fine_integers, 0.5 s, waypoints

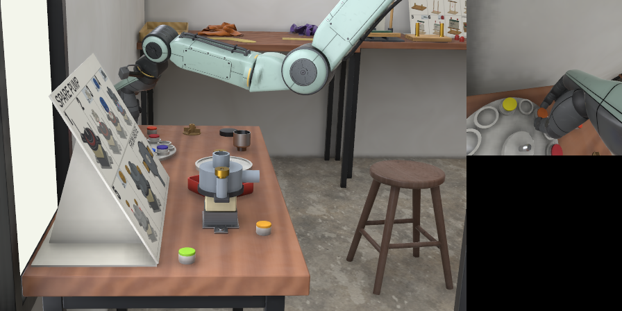R 749 -196 32, 0 0 -100, 77 -64 0, 10, tips 20 36 148, 21 76 150, 9 54 76, -14 51 67. Base. Camera 331 1424 466, 9 -96 -28, -100 -10 2
74933,-19559,3200,28418,13318,3,997,2036,3596,14819,2106,7604,15001,855,5400,7552,-1354,5133,6700,0,0,0

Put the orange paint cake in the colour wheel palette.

74941,-19561,3493,28423,13320,1,1543,2005,3136,14828,2105,8035,15007,855,5403,7544,-1349,5050,6754,22,0,-1
